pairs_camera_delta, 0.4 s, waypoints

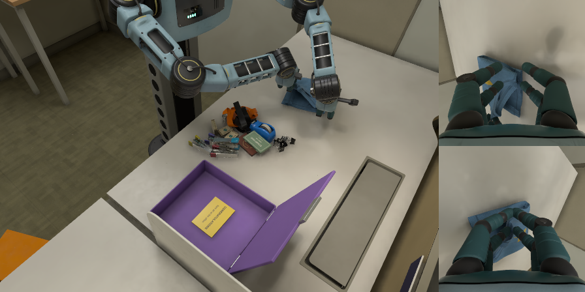R 260 -242 1168, 30 7 95, 34 -94 -4, 0, tips 19 -3 132, 19 6 133, -19 8 133, -19 -8 132. L 386 -144 1099, 36 10 93, -29 96 1, 30, tips 19 23 131, 19 -23 131, -19 -23 131, -19 23 131. Base. Camera 1563, 0 -64 -77

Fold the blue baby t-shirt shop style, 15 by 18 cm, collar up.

R: position x=+3 y=-19 z=-12 rotation rx=-3.5 ry=+0.3 rz=-0.3 grip=+1 thumb thumb_x=+0 thumb_y=+21 thumb_z=-12 index index_x=+0 index_y=-33 index_z=-22 middle middle_x=+0 middle_y=-31 middle_z=-20 ring ring_x=+0 ring_y=+31 ring_z=-20 | L: position x=+0 y=+0 z=+0 grip=-1 thumb thumb_x=+0 thumb_y=+0 thumb_z=-1 index index_x=+0 index_y=+0 index_z=+0 middle middle_x=+0 middle_y=-1 middle_z=+0 ring ring_x=+0 ring_y=+1 ring_z=+0 | base forward=+0 left=+0 turn_left=+0.0
